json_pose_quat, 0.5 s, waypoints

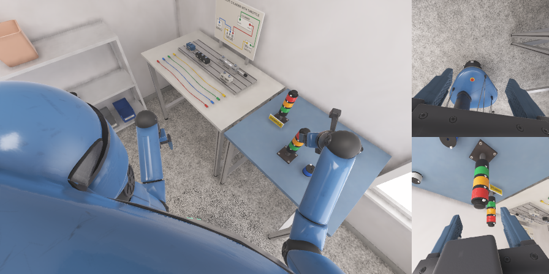R 615 -137 288, 63 9 -77, -35 92 -18, 70. L 342 422 132, 3 1 -100, 74 -67 1, 94. Base. Camera 91 34 866, 47 27 -84, 49 -87 0
{"right": {"position": [0.615, -0.137, 0.288], "rotation": [0.337, -0.198, 0.920, -0.023], "gripper": 0.070}, "left": {"position": [0.342, 0.422, 0.132], "rotation": [0.001, -0.914, -0.405, -0.015], "gripper": 0.094}, "base": [0.000, 0.000, 0.000]}

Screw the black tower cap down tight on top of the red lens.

{"right": {"position": [0.581, -0.142, 0.295], "rotation": [0.383, -0.195, 0.903, -0.028]}, "left": {"position": [0.342, 0.422, 0.131]}}
